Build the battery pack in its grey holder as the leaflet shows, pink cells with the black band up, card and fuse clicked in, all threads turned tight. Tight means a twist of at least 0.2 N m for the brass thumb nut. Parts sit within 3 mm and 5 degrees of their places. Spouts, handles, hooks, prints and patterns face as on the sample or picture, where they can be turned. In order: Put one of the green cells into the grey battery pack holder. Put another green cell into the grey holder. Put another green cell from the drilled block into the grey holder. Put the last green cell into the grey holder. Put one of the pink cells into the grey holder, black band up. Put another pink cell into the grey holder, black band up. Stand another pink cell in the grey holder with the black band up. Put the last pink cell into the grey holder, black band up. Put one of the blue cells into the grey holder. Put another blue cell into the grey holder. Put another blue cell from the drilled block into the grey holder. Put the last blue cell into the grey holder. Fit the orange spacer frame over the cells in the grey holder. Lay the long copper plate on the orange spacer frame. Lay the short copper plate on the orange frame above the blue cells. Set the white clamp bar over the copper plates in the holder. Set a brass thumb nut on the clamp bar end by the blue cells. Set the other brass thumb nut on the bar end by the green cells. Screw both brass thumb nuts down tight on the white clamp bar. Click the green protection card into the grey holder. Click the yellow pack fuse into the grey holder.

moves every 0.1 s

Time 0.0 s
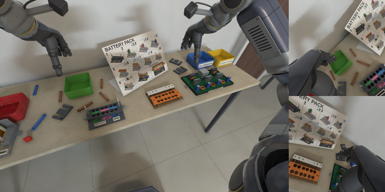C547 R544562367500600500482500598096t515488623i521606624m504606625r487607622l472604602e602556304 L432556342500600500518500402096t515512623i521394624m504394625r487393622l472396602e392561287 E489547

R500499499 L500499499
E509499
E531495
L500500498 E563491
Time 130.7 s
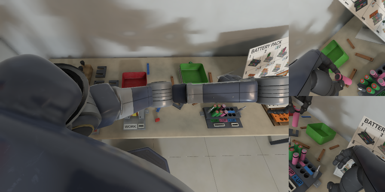C560 R642632313469594511464477590040t515519625i524574626m506574625r490540566l479539560e617586234 L587618321501600500488500401005t516467624i516440625m507455563r490457556l478458551e515598308 E534560

B527461499
B526462499
B520471499
L493496498500499500500 B511485500
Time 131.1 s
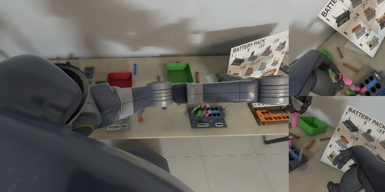C560 R640634313467594511464477590040t515519625i524574626m506574625r490540566l479539560e610586234 L585620321499600500488500401005t516467624i516440625m507455563r490457556l478458551e508598308 E534560

L488495499
hold
hold
Lt500488497
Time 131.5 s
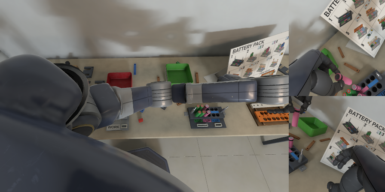C560 R642632313469594511464477590040t515519625i524574626m506574625r490540566l479539560e615587233 L586618321500600500489500401005t516467624i516440625m507455563r490457556l478458551e513598308 E534560

hold
hold
hold
hold
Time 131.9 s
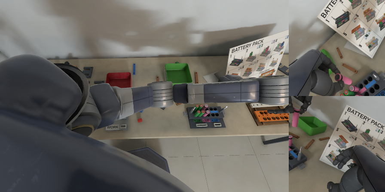C560 R641633313468594512464477590040t515519625i524574626m506574625r490540566l479539560e612586234 L586619321499600500489500401005t515468624i516440625m507455563r490457556l478458551e511597308 E534560

hold
L498500500
L500509501
L500518501t502487496
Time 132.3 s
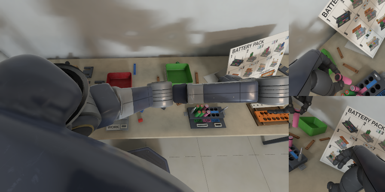C560 R642633313469594511464477590040t515519625i524574626m506574625r490540566l479539560e614586234 L587619321500600500489500401005t515468624i516440625m507455563r490457556l478458551e512598308 E534560

L498530502
L497538502
L496542500
L496539499
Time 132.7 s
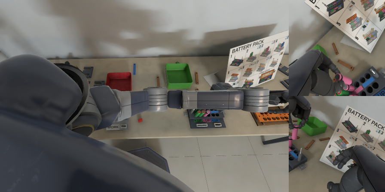C560 R642633313468594511464477590040t515519625i524574626m506574625r490540566l479539560e613586234 L586636322499600500489500401005t515468624i516440625m507455563r490457556l478458551e507604306 E534560

L498528498
L498517498
L498508499
L498502500
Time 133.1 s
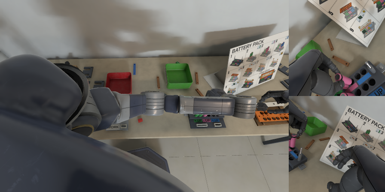C560 R642633313468594511464477590040t515519625i524574626m506574625r490540566l479539560e613586234 L585645321500600500489500401005t515468624i516440625m507455563r490457556l478458551e505607304 E534560

hold
hold
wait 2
L500498500
hold
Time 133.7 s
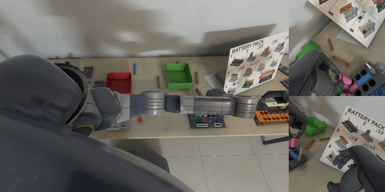C560 R642633313468594511464477590040t515519625i524574626m506574625r490540566l479539560e613586234 L586645321500600500489500401005t515468624i516440625m507455563r490457556l478458551e505607304 E534560

hold
hold
L498501499
L498503499500500499500
L499504499
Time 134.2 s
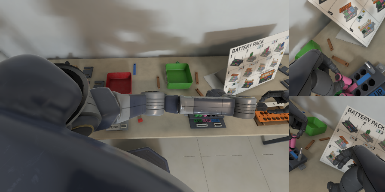C560 R642633313468594511464477590040t515519625i524574626m506574625r490540566l479539560e613586234 L586646321500600500489500401005t515468624i516440625m507455563r490457556l478458551e505607304 E534560

L499504499
L499505499
L498505500
L498505500
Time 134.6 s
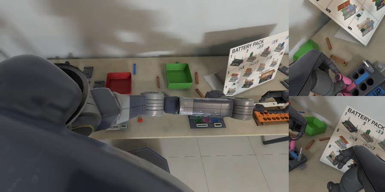C560 R642633313468594511464477590040t515519625i524574626m506574625r490540566l479539560e613586234 L586648321500600500489500401005t515468624i516440625m507455563r490457556l478458551e504608303 E534560

L498504500
L499504500
L499505500
L498505499
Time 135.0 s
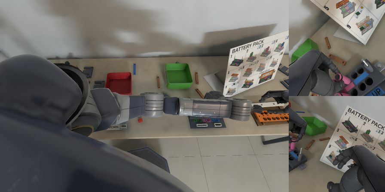C560 R642633313468594511464477590040t515519625i524574626m506574625r490540566l479539560e613586234 L586651321500600500489500401005t515468624i516440625m507455563r490457556l478458551e504609303 E534560

L498502499
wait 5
L498500500
hold
hold
Lt501491497i501509497
L499499500t500498500i500502500
Lt500501500i500499500
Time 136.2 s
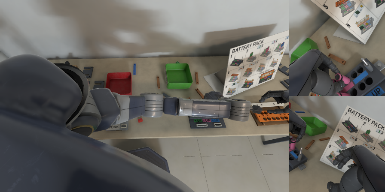C560 R642633313468594511464477590040t515519625i524574626m506574625r490540566l479539560e613586234 L586651321500600500489500401007t515468624i515439625m507455563r490457556l478458551e504609303 E534560

L499497499t500502500i500498500
L498489499t500503500i500497500
L498478500t500502500e503493507
L497466502m500500501
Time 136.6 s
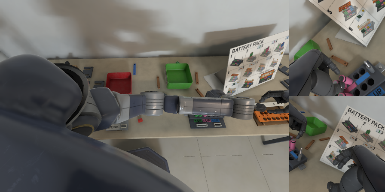C560 R642633313468594511464477590040t515519625i524574626m506574625r490540566l479539560e613586234 L586645321500600500489500401011t515471624i515436625m507455563r490457556l478458551e504608304 E534560

L494458505m500499503r500501502l500501501
L484463513i500499500m500501506r500502506l501502505
L474472524500499500500m500501504r500502504l500502504
L466481531m500502507r500502507l501502506
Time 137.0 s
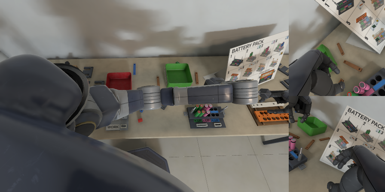C560 R642633313468594512464477590040t515519625i524574626m506574625r490540566l479539560e613586234 L578630329501600500489500401011t515471624i515435626m507456568r490459560l478460555e502606309 E534560

L463485534500499500500
L462487535500499500500m499500505r500501505l501501504e473506516
L462487535500498500500r500500502e474504516
L462487535r500500502e475504513
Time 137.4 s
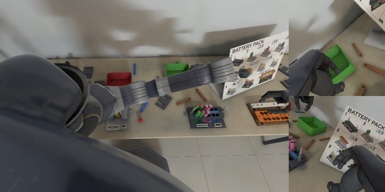C560 R642633313468594511464477590040t515519625i524574626m506574625r490540566l479539560e613586234 L564625343501600500491500400011t515471624i516435626m506456573r490460565l479461559e490609316 E534560

L462487535m500500501r500500501e476503511
L461487535501498500500e477502510
L461488534e478501509
L461488534500498501500e478500508
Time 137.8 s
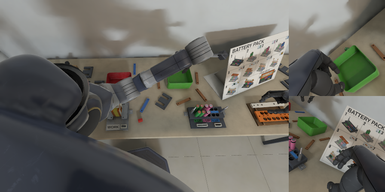C560 R642632313468594512464477590040t515519625i524574626m506574625r490540566l479539560e613586233 L545619360501600500493500400011t515471624i516435626m506457574r490460566l479461559e480611320 E534560

L460488533e479499507
L458489532500498500500e478499506
L458490531500498500500e478500506
L457490530500497500500e480499505
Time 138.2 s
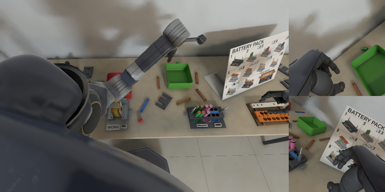C560 R642633313468594511464477590040t515519625i524574626m506574625r490540566l479539560e614586233 L528615375501600500496500400011t515471624i516435626m506457574r490460566l479461559e470611323 E534560

L456491528500497500500e480499504
L455491527501497500500e479499503
L454492525501497500500
L453493524500497500500
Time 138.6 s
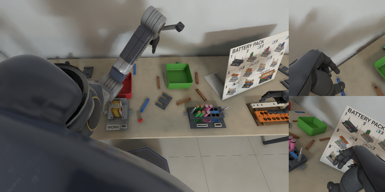C560 R642633312468594511464477590040t515519625i524574626m506574625r490540566l479539560e614586233 L508611387501600500501500400011t515471624i516435626m506457574r490460566l479461559e461610324 E534560

L452494522500497500500
L451495520500496500500
L450496519500496500500
L450498517500496500500e479498499
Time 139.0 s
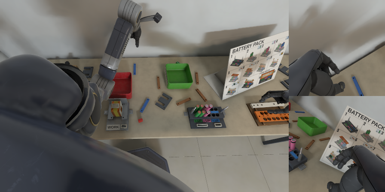C560 R642633312468594511464477590040t515519625i524574626m506574625r490540566l479539560e614586233 L487609396501600500506500400011t515471624i516435626m506457574r490460566l479461559e453610324 E534560

L449499515501496501500t500502500i499498500
L448499512501495501500
L448500510500495500500
L448501508500495500500
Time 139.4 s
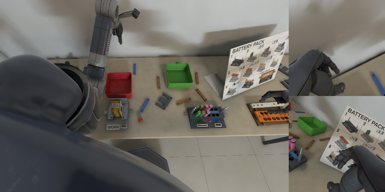C560 R642632312468594511464477590040t515519625i524574626m506574625r490540566l479539560e614586233 L467609401501600500513500401013t515473624i515433626m506456574r490460566l479461559e445610322 E534560

L448502506500495500500
L447504504500495500500
L447505501500495500500e483499492
L448506499500494500500e483499491
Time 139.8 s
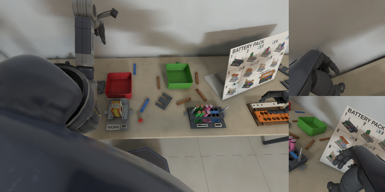C560 R642633312468594511464477590040t515519625i524574626m506574625r490540566l479539560e614586233 L441612403501600500521500402014t515473624i515433626m506456574r490460566l479461559e437610319 E534560

L448506498501494501500e485500492
L448507496501494501500
L448508493500494500500
L449508491500494500500
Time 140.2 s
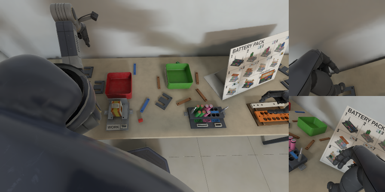C560 R642632313468594511464477590040t515519625i524574626m506574625r490540566l479539560e614586233 L418615402501600500530500405014t515473624i515433626m506456574r490460566l479461559e431610315 E534560

L449509490500494500500
L450511489500494501500
L450511488500494501500
L450511485500494500500
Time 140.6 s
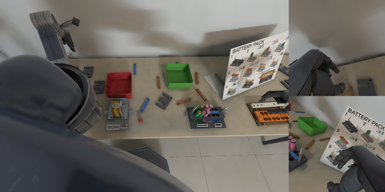C560 R642632313468594511464477590040t515519625i524574626m506574625r490540566l479539560e614586234 L396620397501600500539499408014t515473624i515433626m506456574r490460566l479461559e427610311 E534560

L451511484500494500500
L452512483501494501500
L452513482501493501500e488497490
L453514481500493500500e486495491
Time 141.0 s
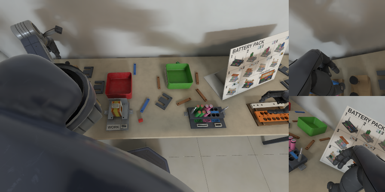C560 R642633313469594511464477590040t515519625i524574626m506574625r490540566l479539560e614586234 L374626390500600500548500412014t515473624i515433626m506456574r490460566l479461559e422609307 E534560

L453513481500494501500
L454514481500494501500
L458516483500494500500
L469524487500495500500
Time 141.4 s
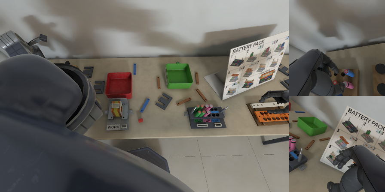C560 R642632313469594511464477590040t515519625i524574626m506574625r490540566l479539560e614586234 L355634383501600500555499417014t515473624i515433626m506456574r490460566l479461559e416606305 E534560

L482530492
L492527496
L499519498
L501509499
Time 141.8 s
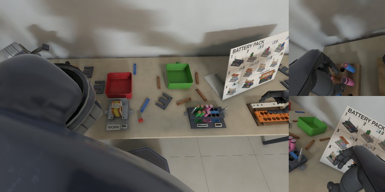C560 R642632313469594511464477590040t515519625i524574626m506574625r490540566l479539560e614586234 L352644382500600500556499417014t515473624i515433626m506456574r490460566l479461559e417607304 E534560

hold
hold
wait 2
L501499498
L502499498
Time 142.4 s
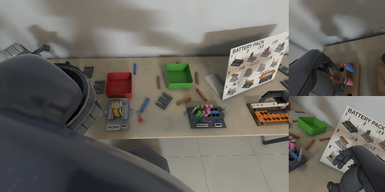C560 R642632313469594511464477590040t515519625i524574626m506574625r490540566l479539560e614586234 L352644382500600500556500417014t515473624i515433626m506456574r490460566l479461559e417607304 E534560

hold
hold
hold
L500506499
L500512499501499500500t500495500i500505500
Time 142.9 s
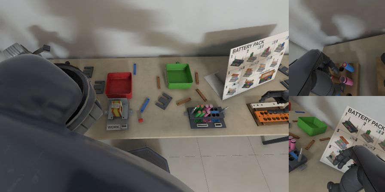C560 R642633313469594511464477590040t515519625i524574626m506574625r490540566l479539560e614586234 L352645382500600500556500417014t515473624i515433626m506456574r490460566l479461559e417607304 E534560

L500514498t500494500i500506500
L500512498i501506500
Lt500495500i501506500
L500502499t500498499i500503499
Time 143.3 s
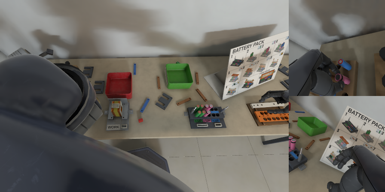C560 R642633313469594511464477590040t515519625i524574626m506574625r490540566l479539560e614586234 L352650382500600500557500418007t515469625i515438626m506456574r490460566l479461559e418609303 E534560

L500500499t501493498i501508497m500500499r500500498l500499499
Lt501487496i502513495m500500497r500500497l501500497
Lt501485495i502514495
Lm500500497r500500497l501500497
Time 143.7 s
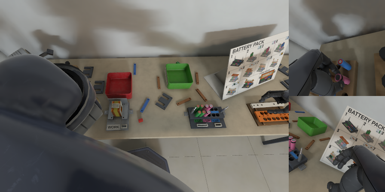C560 R642633313469594511464477590040t515519625i524574626m506574625r490540566l479539560e614586234 L352651382500600500557500418005t515468624i516440625m506456572r490460564l479461557e418609303 E534560

Lt502486496m500500497r500500497l501500497
Lt502486496m500500497
Lm500500497r500500497l500500498
hold
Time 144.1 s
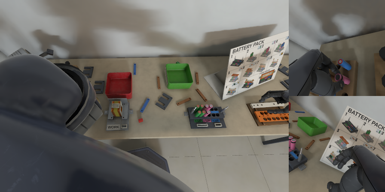C560 R642632313469594511464477590040t515519625i524574626m506574625r490540566l479539560e614586234 L352651382500600500557500418005t515468624i516440625m506456568r490460560l479461554e418609303 E534560

L500497499m500500497r500499497l500499498
L500488499
L499476499
L500463499m500500497r500499498l500499499
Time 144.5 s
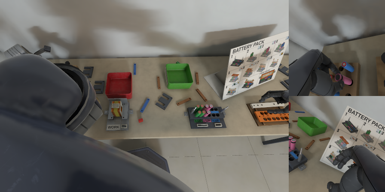C560 R642632313469594511464477590040t515519625i524574626m506574625r490540566l479539560e614586234 L352644382500600500557500418005t515468624i516440625m506456566r490459558l479460552e418608304 E534560

L501453499
L506448501500501500500e490488504
L515451503500503500500m500499498r499499499l500499499
L528461508500505500500
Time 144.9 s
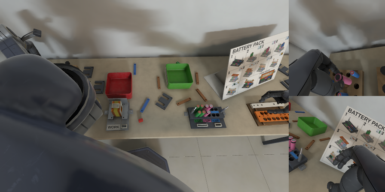C560 R642632313469594511464477590040t515519625i524574626m506574625r490540566l479539560e614586234 L357623383500600501554501416005t515468624i516440625m506455563r490458556l478459551e414604305 E534560

L541473513500507500500
L548483515500508500500
L550488516500508499500
L550490516500508499500
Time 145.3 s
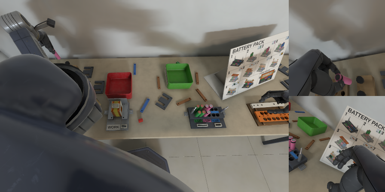C560 R642633313469594511464477590040t515519625i524574626m506574625r490540566l479539560e614586234 L378616390500600501544501410005t515467624i516440625m506455562r490458556l478458551e419606308 E534560

L550489515500508500500
L551490513500508500500
L552491512500509499500
L552491510500509499500e509501508
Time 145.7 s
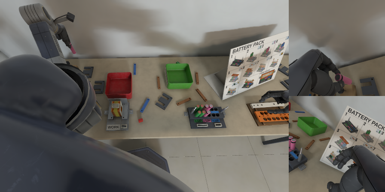C560 R642633313469594511464477590040t515519625i524574626m506574625r490540566l479539560e614586234 L398612396500600501534501406005t515467624i516440625m506455562r490458556l478458551e425608312 E534560

L553491509500508500500
L553491507500508500500
L553492505500508499500
L553493503500508499500
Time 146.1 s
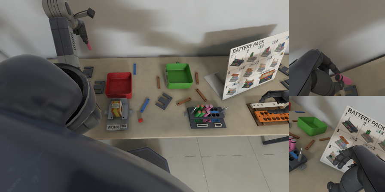C560 R642632313469594511464477590040t515519625i524574626m506574625r490540566l479539560e614586234 L424608400500600501521501402005t515467624i516440625m506455562r490458556l478458551e430608315 E534560

L553493502500508500500
L553494500500508500500
L553495498500508500500
L553495496500508499500e512499508
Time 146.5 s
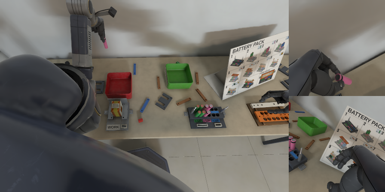C560 R642632313469594511464477590040t515519625i524574626m506574625r490540566l479539560e614586233 L448606400499600501508501400005t515467624i516440625m506455562r490458556l478458551e436609319 E534560

L553496494500508499500e512498508
L553497491500508500500
L553497489500508500500
L552498487499507500500
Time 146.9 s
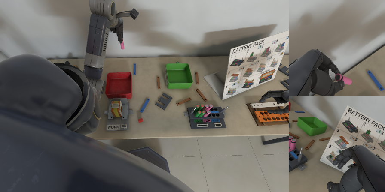C560 R642632313469594511464477590040t515519625i524574626m506574625r490540566l479539560e614586233 L472605396500600500496500400005t515467624i516440625m506455562r490458556l478458551e443609322 E534560

L551499486500507499500
L551499483500507499500
L550500481500507500500e517499505
L549501479500507500500e516499504
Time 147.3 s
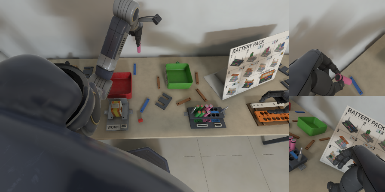C560 R642633312468594511464477590040t515519625i524574626m506574625r490540566l479539560e614586233 L494605388500600501486500401005t515467624i516440625m506455562r490458556l478458551e450610324 E534560

L548502477500506500500e519500503
L548503475500506499500e520500502
L547503474500506499500
L545503472500506500500
